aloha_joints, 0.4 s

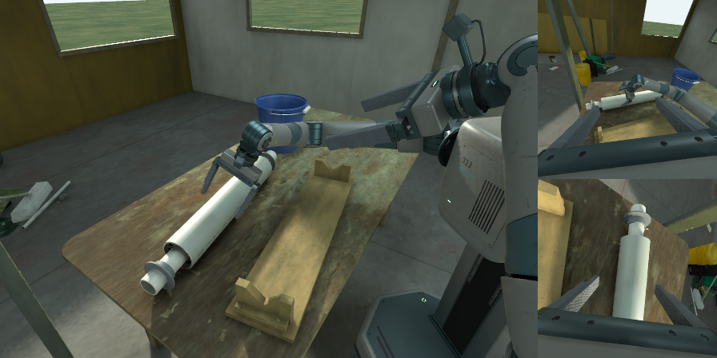R joints 75 40 -60 93 -123 91 -12, 773 -281 184, 48 -3 -88, 73 -55 41, 128. L joints 94 31 -33 121 -92 88 50, 517 36 561, 49 -73 -47, -74 -64 22, 128. Torso joints 563. Camera 759 517 767, -15 -83 -53, -98 18 -1
[1.646, 0.537, -0.577, 2.112, -1.606, 1.540, 0.874, 1.00, 1.312, 0.690, -1.054, 1.623, -2.150, 1.596, -0.208, 1.00, 0.563]

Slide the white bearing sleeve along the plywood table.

[1.646, 0.537, -0.576, 2.113, -1.605, 1.539, 0.874, 1.00, 1.341, 0.492, -1.137, 1.291, -2.229, 1.517, -0.329, 1.00, 0.563]
